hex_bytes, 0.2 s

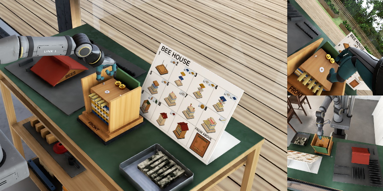R -128 911 1305, 0 100 0, 76 0 65, 16, tips 13 19 90, 14 59 91, 5 37 62. Base. Camera 1131, 0 60 80, 100 -1 0

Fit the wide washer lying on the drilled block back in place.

8067FB8CE800800800CBD800800800800800800800800800800800800
